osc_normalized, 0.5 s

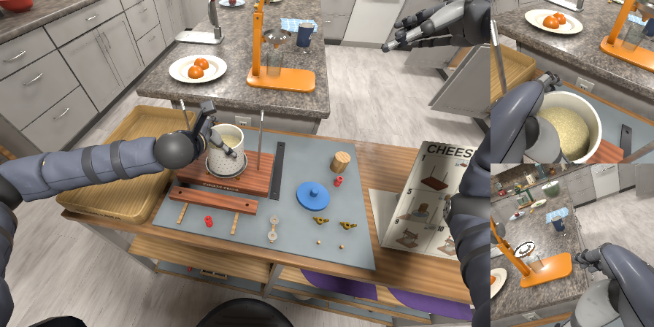R 588 -272 439, 44 69 -58, 85 -53 0, 96, tips 15 -12 123, 21 106 124, 4 106 125, -13 107 122, -28 104 102. L 563 64 177, 35 -66 -66, -87 -50 4, 96, tips -4 4 121, 21 -129 108, 2 -120 118, -16 -119 114, -31 -125 84. Base. Head 2 51. Camera 128 3 599, 63 2 -77, 4 -100 0

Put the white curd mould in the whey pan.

[0.000, 0.000, 0.000, 0.000, 0.000, 0.000, -1.00, 0.000, 0.000, 0.000, 0.000, 0.000, 0.000, 0.000, 0.000, 0.000, 0.000, 0.000, 0.000, 0.000, 0.000, 0.000, 0.002, -0.001, -0.078, 0.000, 0.000, 0.000, -1.00, 0.000, 0.000, 0.000, 0.000, 0.000, 0.000, 0.000, 0.000, 0.000, 0.000, 0.000, 0.000, 0.000, 0.000, 0.000, 0.000, 0.000, 0.000, 0.000, 0.000]
